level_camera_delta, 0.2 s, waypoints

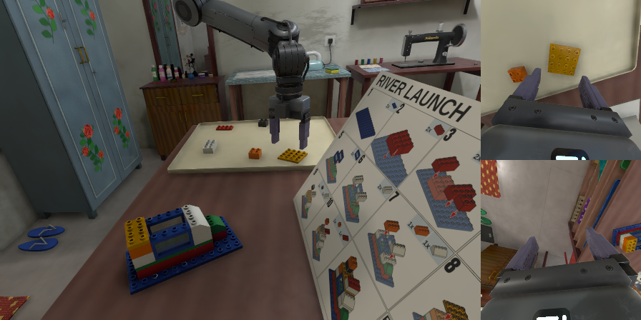R -483 139 384, 0 100 0, 94 0 35, 94. L 109 289 671, -1 100 0, 79 0 -61, 75. Base. Camera 351, -4 45 89, 100 9 0

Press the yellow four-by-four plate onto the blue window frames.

R500499500500500500500 L512508514500498500500 B500500500
